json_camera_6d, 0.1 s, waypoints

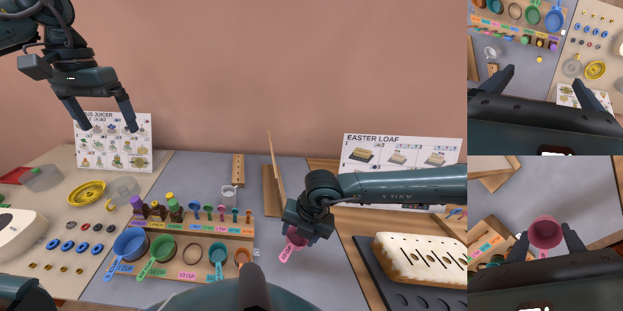R 185 234 452, 0 80 61, 89 27 -36, 60. L -294 -70 368, 0 80 60, -100 -6 8, 110. Base. Head 5 38. Camera 571, 0 -79 -61
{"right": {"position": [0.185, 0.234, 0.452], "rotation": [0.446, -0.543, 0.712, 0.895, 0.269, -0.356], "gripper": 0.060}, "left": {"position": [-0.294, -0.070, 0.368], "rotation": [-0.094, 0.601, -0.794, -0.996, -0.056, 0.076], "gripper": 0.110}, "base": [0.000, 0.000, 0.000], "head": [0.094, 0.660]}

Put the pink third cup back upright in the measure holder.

{"right": {"position": [0.149, 0.228, 0.445], "rotation": [0.379, -0.557, 0.739, 0.926, 0.227, -0.303], "gripper": 0.050}, "left": {"position": [-0.294, -0.070, 0.367], "rotation": [-0.094, 0.610, -0.787, -0.996, -0.058, 0.074], "gripper": 0.110}, "base": [0.000, 0.000, 0.000], "head": [0.094, 0.660]}
